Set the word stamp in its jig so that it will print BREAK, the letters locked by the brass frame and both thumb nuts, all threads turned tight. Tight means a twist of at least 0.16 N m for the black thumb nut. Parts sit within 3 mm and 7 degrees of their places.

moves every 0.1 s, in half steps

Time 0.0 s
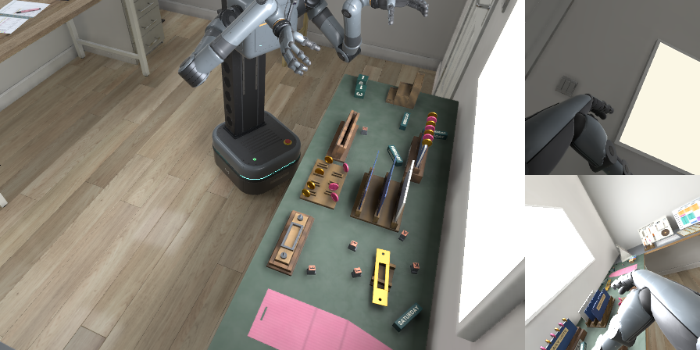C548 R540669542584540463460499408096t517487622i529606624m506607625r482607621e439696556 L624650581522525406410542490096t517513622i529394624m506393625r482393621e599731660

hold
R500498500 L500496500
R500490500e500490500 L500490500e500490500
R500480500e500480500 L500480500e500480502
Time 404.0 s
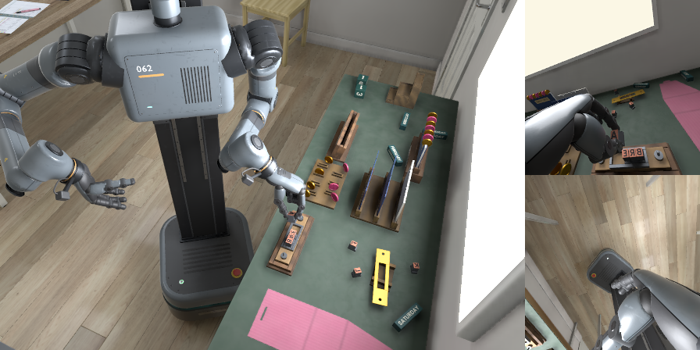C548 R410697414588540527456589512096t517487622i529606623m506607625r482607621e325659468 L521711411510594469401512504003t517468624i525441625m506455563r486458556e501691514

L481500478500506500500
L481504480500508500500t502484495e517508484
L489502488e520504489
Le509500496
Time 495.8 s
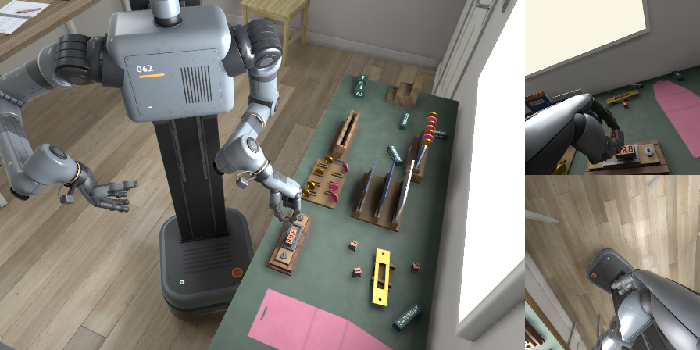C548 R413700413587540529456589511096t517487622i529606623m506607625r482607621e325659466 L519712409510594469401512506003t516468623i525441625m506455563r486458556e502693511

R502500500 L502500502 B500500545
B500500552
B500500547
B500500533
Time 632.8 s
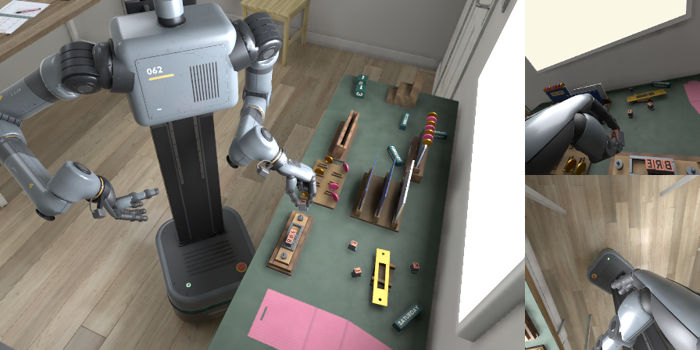C548 R425703409581540542455589504096t517487622i529606623m506607625r482607621e330660446 L530712422514594470401512491003t517468624i525441625m506455563r486458556e496693521

hold
hold
L500500502
L507498511502496500500
L513496520502494502500
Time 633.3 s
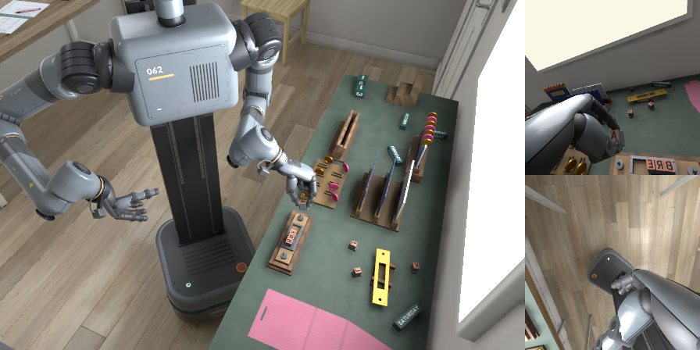C548 R425703409581540542455589504096t517487622i529606623m506607625r482607621e330660446 L531712423515594470401512490003t517468624i525441625m506455563r486458556e496693521

L516500523500492500500
L516504523500492498500
L509502514
hold
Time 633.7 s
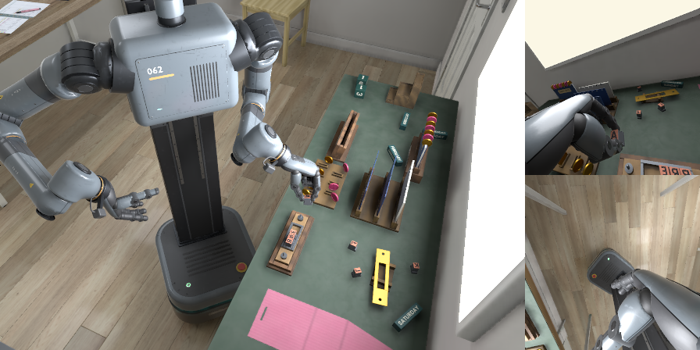C548 R425703409581540542455589504096t517487622i529606623m506607625r482607621e330660446 L533712427516594471402513485003t517468624i525441625m506455563r486458556e495691524

hold
L500500500
B500500498
B500500488
B500500471
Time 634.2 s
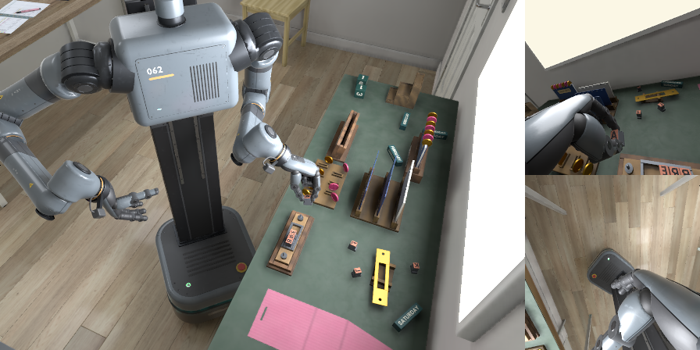C548 R424703409582540542455589504096t517487622i529606623m506607625r482607621e330660447 L533712426516594471402513486003t517468624i525441625m506455563r486458556e496691524

R498500500 B500500454
L498498498 B500500448
B500500453
B500500469
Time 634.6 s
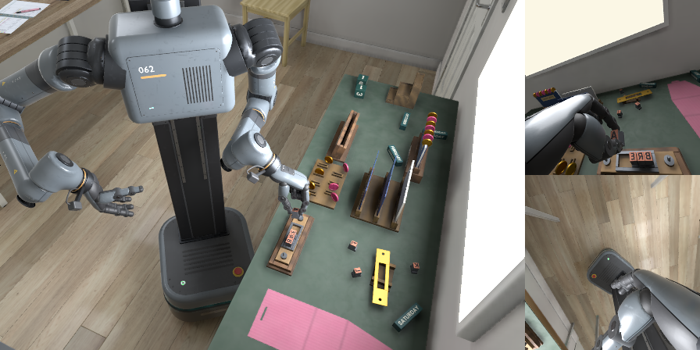C548 R413703413587540530456589510096t517487622i529606623m506607625r482607621e326660464 L523711414512594469401513500003t517468624i525441625m506455563r486458556e501692515

B500500488
R504500499 L502502502
hold
hold
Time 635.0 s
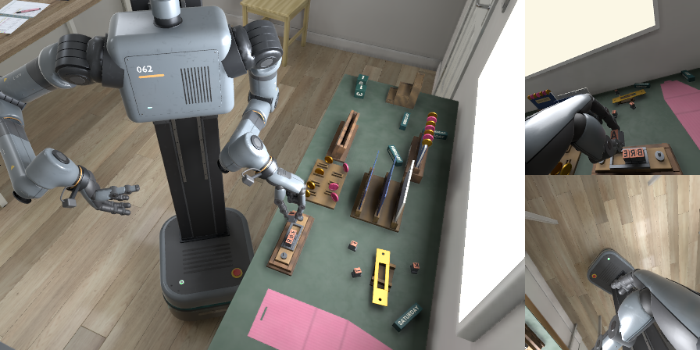C548 R412703413588540528456589511096t517487622i529606623m506607625r482607621e325660466 L522712412511594469401513503003t517468624i525441625m506455563r486458556e501691514

hold
hold
hold
L494498491500504500500
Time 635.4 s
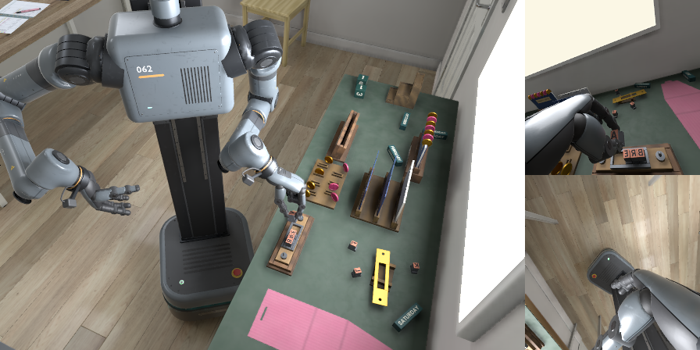C548 R412703413587540528456589511096t517487622i529606623m506607625r482607621e325660466 L522712412511594469401513502003t517468624i525441625m506455563r486458556e501691514

L486496483500506502500
L481500480500506502500
L481504480498508500500
L487502487
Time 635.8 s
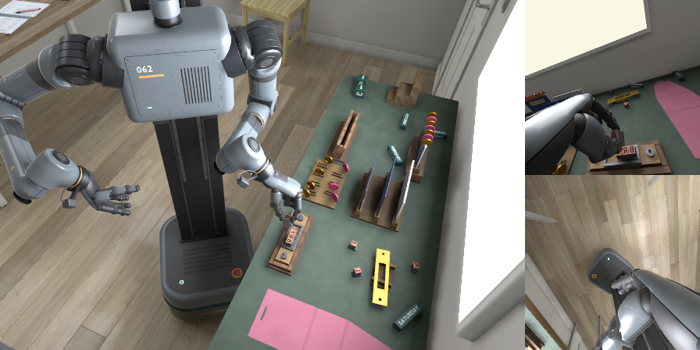C548 R412703413587540528456589511096t517487622i529606623m506607625r482607621e325660466 L518712408509594468401512507003t517468624i525441625m506455563r486458556e501693511

hold
hold
hold
B500500505
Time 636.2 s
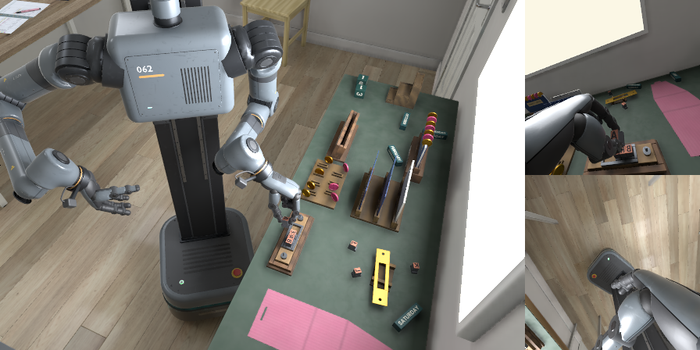C548 R412703413587540528456589511096t517487622i529606623m506607625r482607621e325660466 L518712407509594468401512508003t517468624i525441625m506455563r486458556e501693511

B500500520
L502500502 B500500538
B500500551
R504500499 B500500551
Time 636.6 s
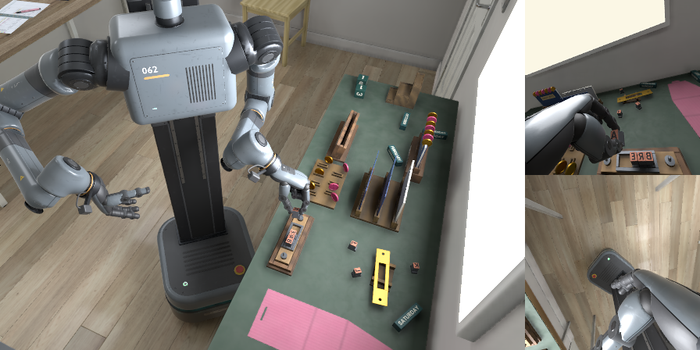C548 R421703410584540538455589506096t517487622i529606623m506607625r482607621e327660455 L526712417513594469401512496003t517468624i525441625m506455563r486458556e498693517

B500500540
B500500521
hold
R496500501
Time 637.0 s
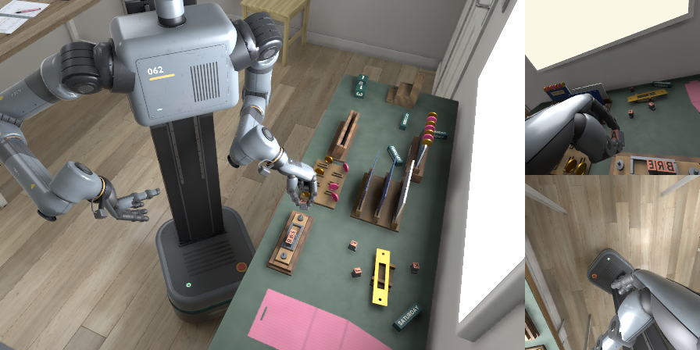C548 R425703409581540543455589503096t517487622i529606623m506607625r482607621e330660445 L530712422514594470401512490003t517468624i525441625m506455563r486458556e496693521

L498500498
hold
hold
hold
hold
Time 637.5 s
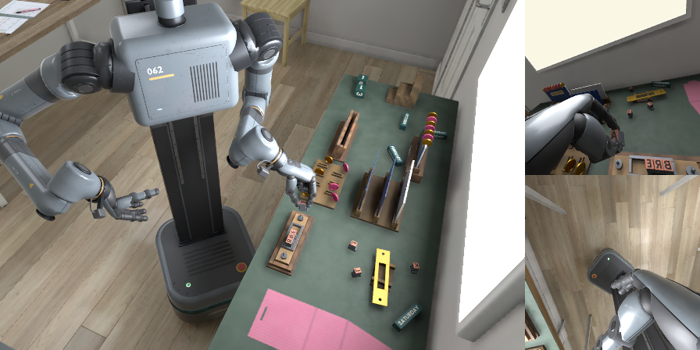C548 R425703409581540542455589504096t517487622i529606623m506607625r482607621e330660446 L530712422514594470401512491003t517468624i525441625m506455563r486458556e496693521

L507498511502496500500
L513496520502494500500
L516498525500492500500
L516502525500492500500
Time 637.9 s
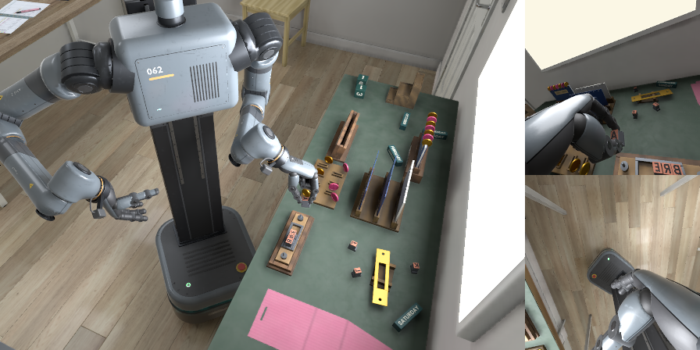C548 R425703409581540542455589504096t517487622i529606623m506607625r482607621e330660446 L532711425516594471402512487003t517468624i525441625m506455563r486458556e495692523

L509502514
L503502503
hold
hold
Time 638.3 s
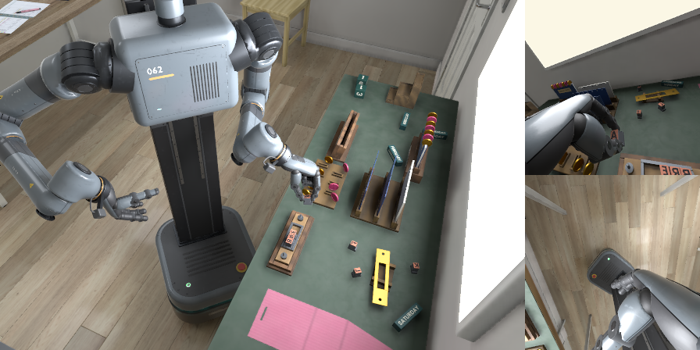C548 R425703409581540542455589504096t517487622i529606623m506607625r482607621e330660446 L533712427516594471402512485003t517468624i525441625m506455563r486458556e495691524

B500500498
B500500489
B500500471
R498500500 B500500454
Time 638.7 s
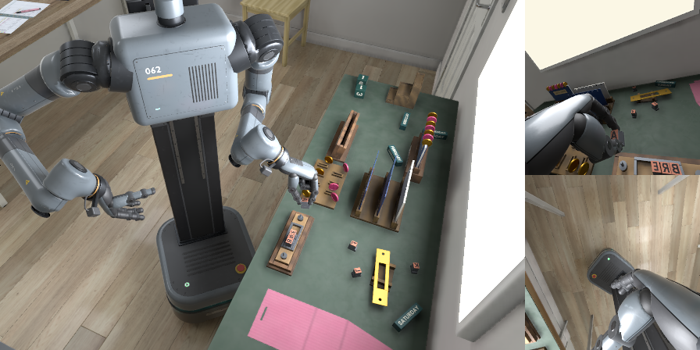C548 R421703410583540538455589506096t517487622i529606623m506607625r482607621e329660450 L530712422514594470401512491003t517468624i525441625m506455563r486458556e496691522

L498498498 B500500447
B500500453
B500500469
B500500489
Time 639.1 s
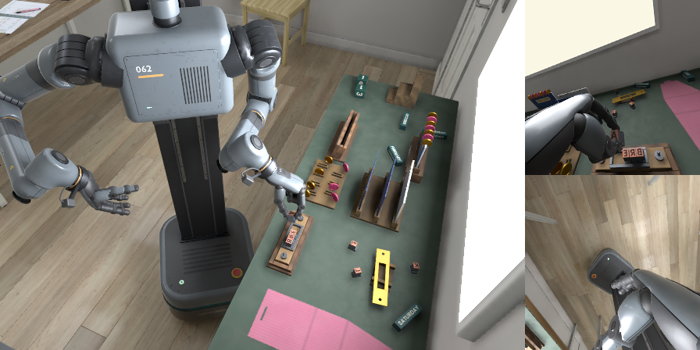C548 R411703413588540527456589512096t517487622i529606623m506607625r482607621e325660466 L521712412511594469401512503003t517468624i525441625m506455563r486458556e501692514

R504500499 L504502501
hold
hold
hold
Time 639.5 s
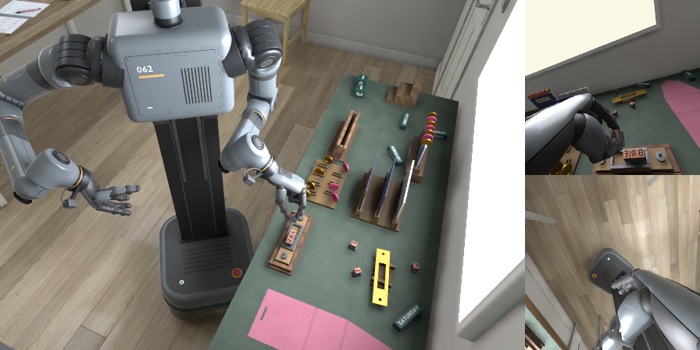C548 R412703413587540528456589511096t517487622i529606623m506607625r482607621e325660466 L522712412511594469401512502003t517468624i525441625m506455563r486458556e501691514

hold
hold
L500500498
L492498492500504500500
L484496483500506500500
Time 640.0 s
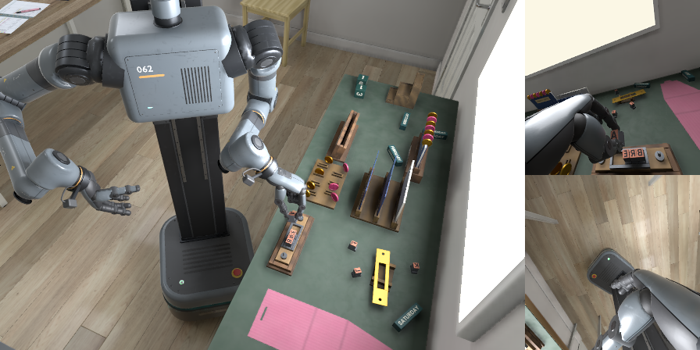C548 R412703413587540528456589511096t517487622i529606623m506607625r482607621e325660466 L522712411511594469401512503003t517468624i525441625m506455563r486458556e501692514

L481498480500506500500
L481502480500508500500
L489504488
L497502497
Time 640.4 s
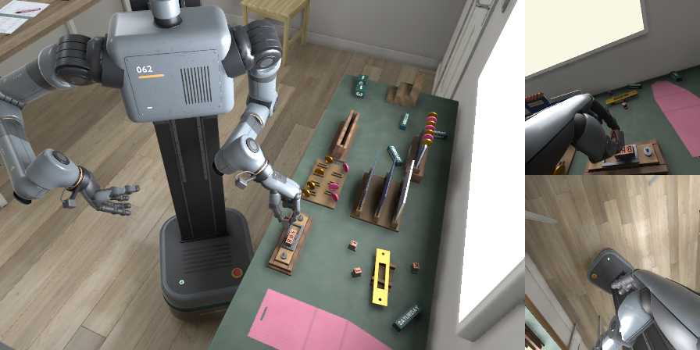C548 R412703413587540528456589511096t517487622i529606623m506607625r482607621e325660466 L518712408509594468401513508003t517468624i525441625m506455563r486458556e501693511

hold
hold
B500500502
B500500512
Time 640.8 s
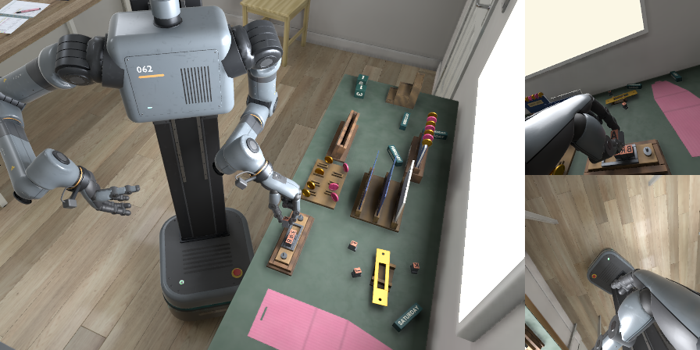C548 R412703413587540528456589511096t517487622i529606623m506607625r482607621e325660466 L518712408509594468401512508003t517468624i525441625m506455563r486458556e500693510

B500500529
R502500500 L502500502 B500500546
B500500552
B500500547
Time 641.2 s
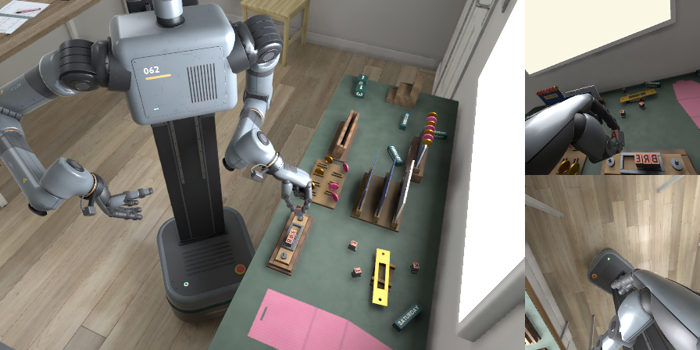C548 R423703410583540539455589505096t517487622i529606623m506607625r482607621e328660452 L528712419513594470401512494003t517468624i525441625m506455563r486458556e497693517

B500500531
B500500512
L496498499
hold
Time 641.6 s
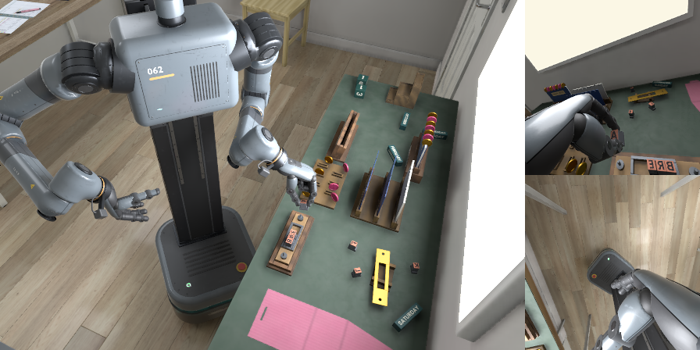C548 R425703409581540543455589503096t517487622i529606623m506607625r482607621e330660445 L530712422515594470401512490003t517468624i525441625m506455563r486458556e495693521

hold
hold
hold
hold
L500500502
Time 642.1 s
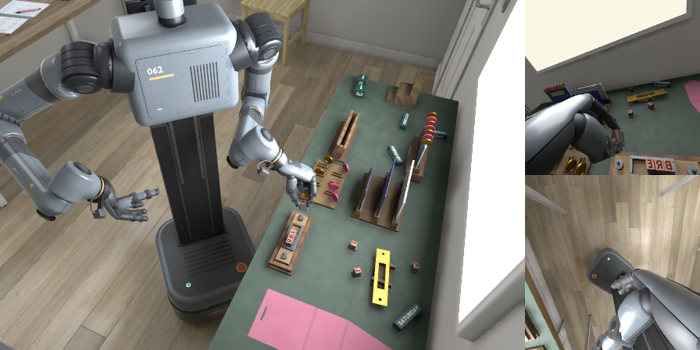C548 R425703409581540542455589504096t517487622i529606623m506607625r482607621e330660446 L530712422515594470401512491003t517468624i525441625m506455563r486458556e495693520

L507498511500496500500e513498505
L513496520500494500500e515496511
L516498523500494500500e506492515
L516504523500492500500e500490516
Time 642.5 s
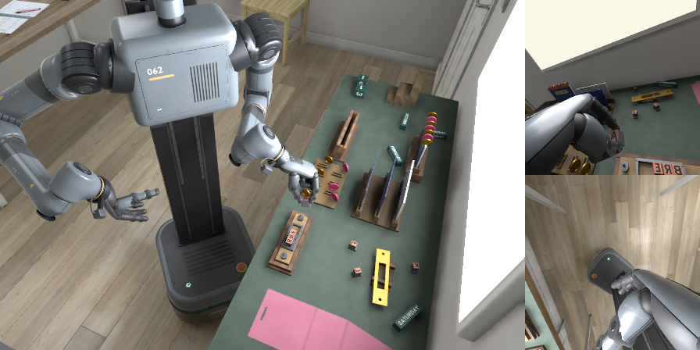C548 R425703409581540542455589504096t517487622i529606623m506607625r482607621e330660446 L532711426516594471402512487003t517468624i525441625m506455563r486458556e497692523

L509502514
hold
hold
hold
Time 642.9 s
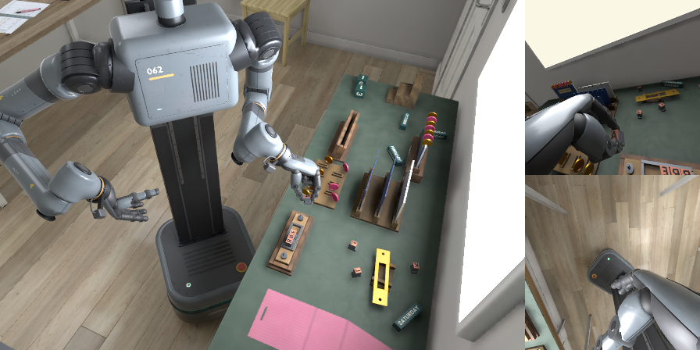C548 R425703409581540543455589504096t517487622i529606623m506607625r482607621e330660446 L534712427516594471402512485003t517468624i525441625m506455563r486458556e497691524

B500500495
B500500480
B500500461
R498500500 L498500498 B500500448
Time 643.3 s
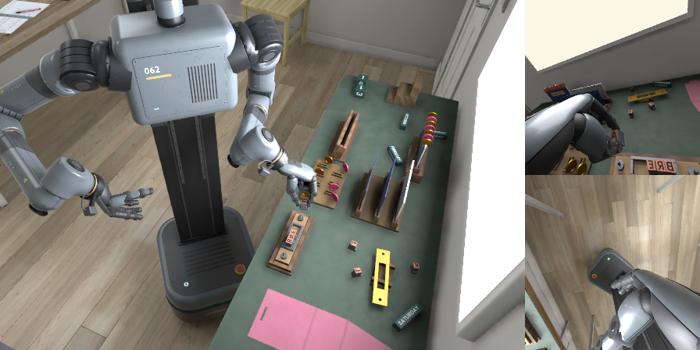C548 R420703411584540536455589507096t517487622i529606623m506607625r482607621e328660452 L529712420514594470401512493003t517468624i525441625m506455563r486458556e499691521

R496500501 B500500449
B500500460
B500500479
R504500499
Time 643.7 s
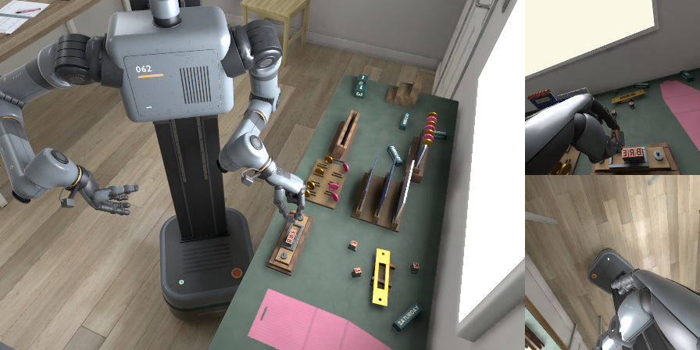C548 R411703413588540527456589512096t517487622i529606623m506607625r482607621e325660467 L521712411511594469401513503003t517468624i525441625m506455563r486458556e503691513

L502500502
L502500502
hold
hold
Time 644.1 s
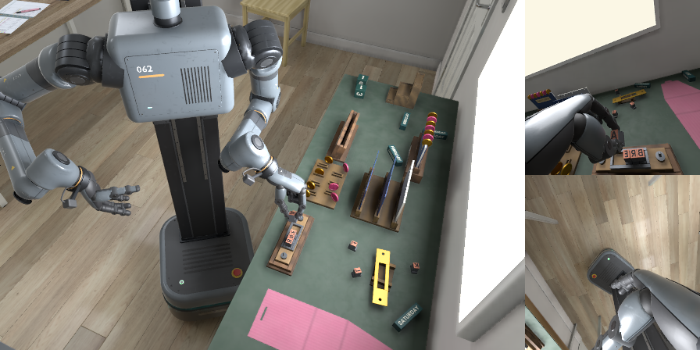C548 R412703413587540528456589511096t517487622i529606623m506607625r482607621e325660466 L522712412511594469401512502003t517468624i525441625m506455563r486458556e503691514

hold
L500500498
L492498492500504500500
L484496483500506500500
L481500480500508500500
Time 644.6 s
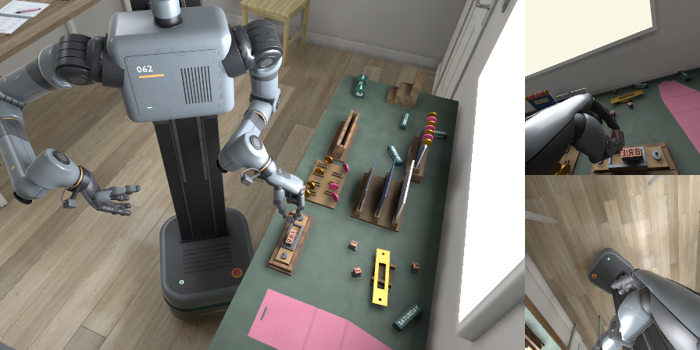C548 R412703413587540528456589511096t517487622i529606623m506607625r482607621e325660466 L520711410510594468401512504003t517468624i525441625m506455563r486458556e503692512

L481502480500508500500
L489502488
hold
L500500500
hold
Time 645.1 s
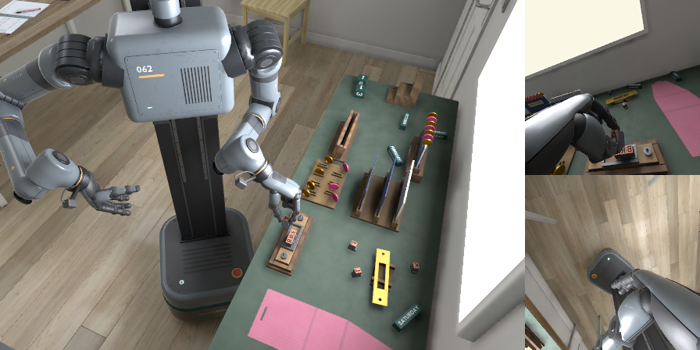C548 R412703413587540528456589511096t517487622i529606623m506607625r482607621e325660466 L518712408509594468401513508003t517468624i525441625m506455563r486458556e503693510

B500500502
B500500511
B500500529
R502500500 B500500546
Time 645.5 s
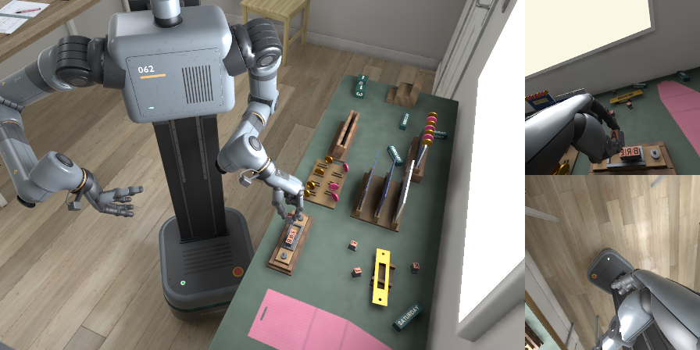C548 R416703412586540532456589509096t517487622i529606623m506607625r482607621e326660462 L522712412511594469401513503003t517468624i525441625m506455563r486458556e502693512

B500500553
L504500501 B500500547
L502500502 B500500532
L498500500 B500500512
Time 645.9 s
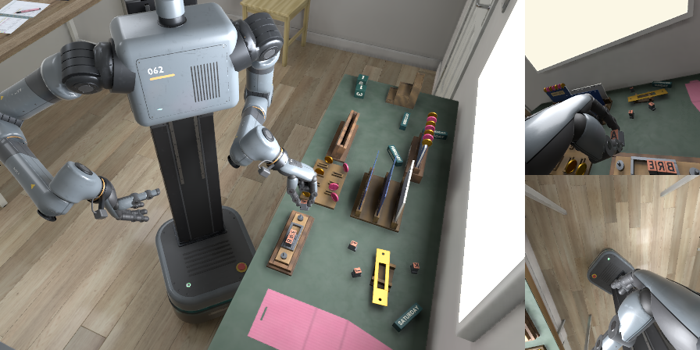C548 R426703409581540543455589503096t517487622i529606623m506607625r482607621e330660446 L531712423515594470401512490003t517468624i525441625m506455563r486458556e497693521

L496500499
hold
hold
hold
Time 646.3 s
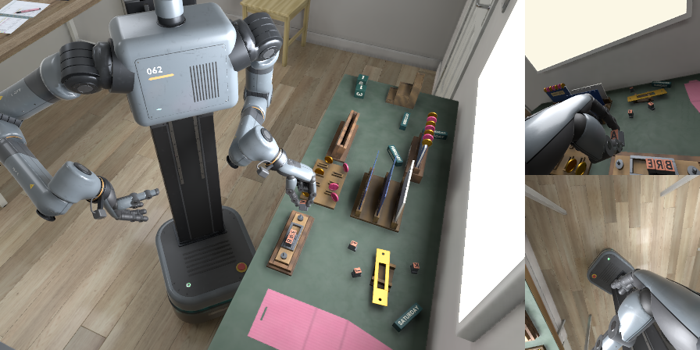C548 R425703409581540542455589504096t517487622i529606623m506607625r482607621e330660446 L530712422515594470401513491003t517468624i525441625m506455563r486458556e497693521

hold
hold
L500500502
L507498511500496500500
L513496520500494502500
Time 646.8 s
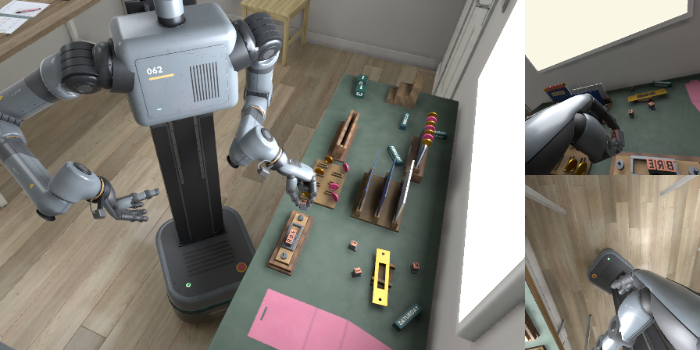C548 R425703409581540542455589504096t517487622i529606623m506607625r482607621e330660446 L531712423515594470401513490003t517468624i525441625m506455563r486458556e497693521

L516498523500492500500
L516502523500492498500
L509502514
hold
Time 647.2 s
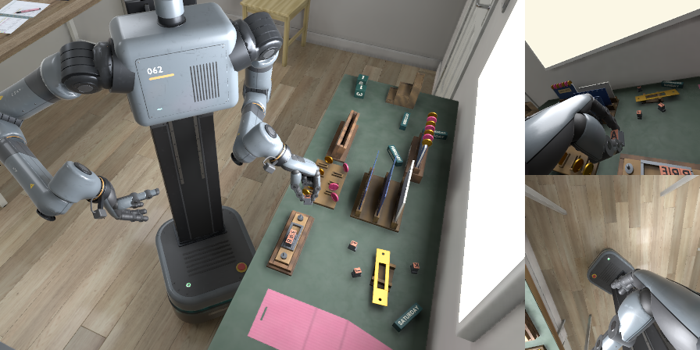C548 R425703409581540542455589504096t517487622i529606623m506607625r482607621e330660446 L534712427517594471402513485003t517468624i525441625m506455563r486458556e496691524

hold
hold
B500500495
B500500480
B500500461
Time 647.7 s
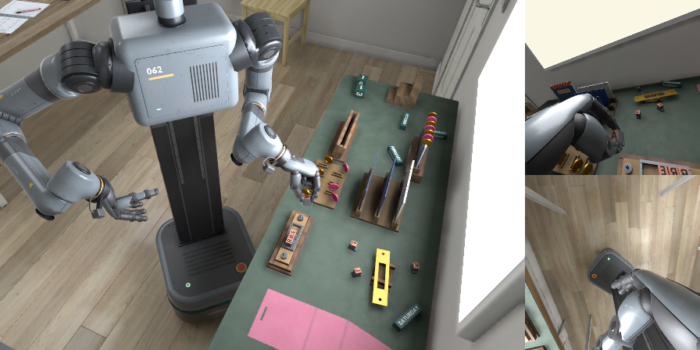C548 R424703409582540541455589504096t517487622i529606623m506607625r482607621e330660448 L533712426516594471402513487003t517468624i525441625m506455563r486458556e497691523

R498500500 L498500498 B500500448
R496500501 B500500449
B500500460
B500500478
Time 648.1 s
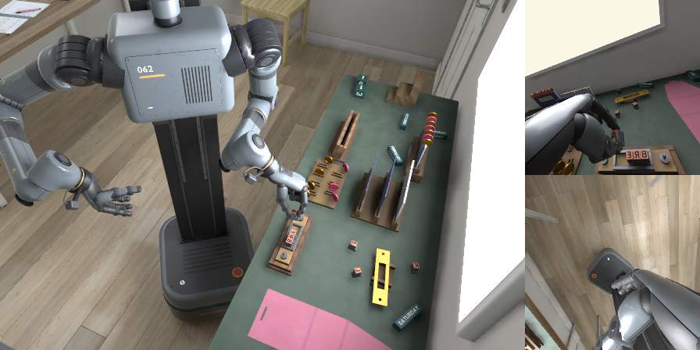C548 R412703413587540528456589511096t517487622i529606623m506607625r482607621e325660465 L522712413512594469401513501003t517468624i525441625m506455563r486458556e502691514

R504500499 L502500502
hold
hold
L500500500
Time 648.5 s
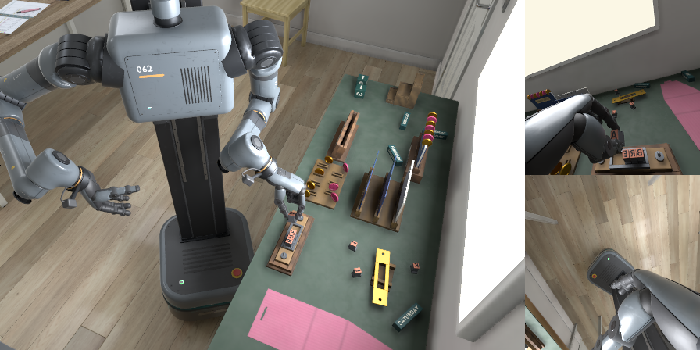C548 R412703413588540527456589511096t517487622i529606623m506607625r482607621e325660466 L522712412511594469401513502003t517468624i525441625m506455563r486458556e502691514

hold
hold
L500500498
L492498492500504502500
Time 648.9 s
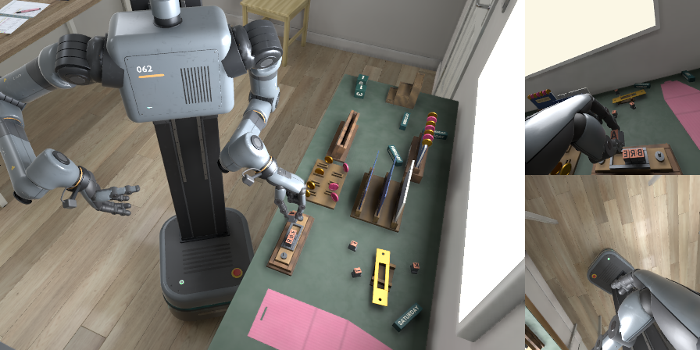C548 R412703413588540528456589511096t517487622i529606623m506607625r482607621e325660466 L522712412511594468401513503003t517468624i525441625m506455563r486458556e502691514

L484496483502506502500
L481498480500506500500
L483502479498508500500
L489504488
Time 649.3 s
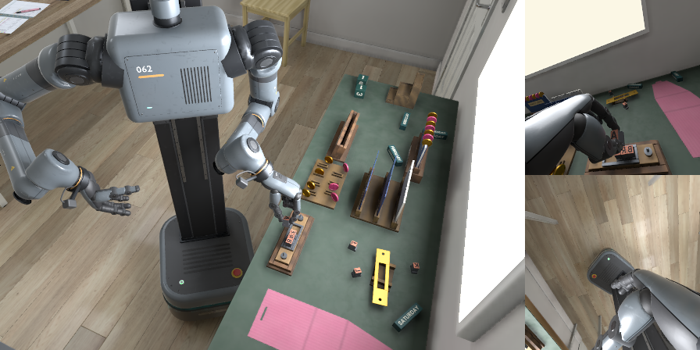C548 R412704413588540528456589511096t517487622i529606623m506607625r482607621e325660466 L518712407509594468401512508003t517468624i525441625m506455563r486458556e502693511

hold
hold
hold
B500500505
B500500519
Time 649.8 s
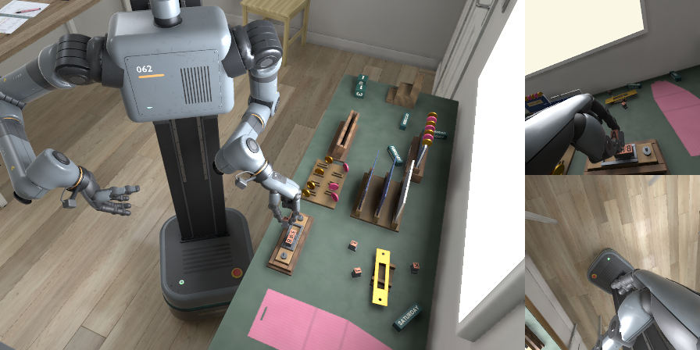C548 R412703413587540528456589511096t517487622i529606623m506607625r482607621e325660466 L518712408509594468401512508003t517468624i525441625m506455563r486458556e502693511

B500500538
L502500502 B500500551
R504500499 L504500501 B500500552
B500500540
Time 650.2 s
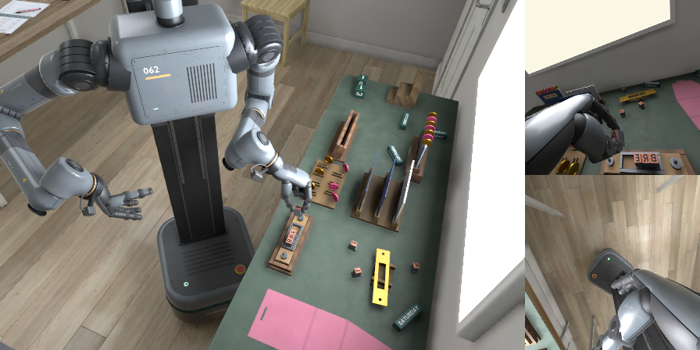C548 R422703410583540539455589505096t517487622i529606623m506607625r482607621e329660450 L528712419513594469401512495003t517468624i525441625m506455563r486458556e498693519

B500500521
hold
R496500501 L496498499
hold
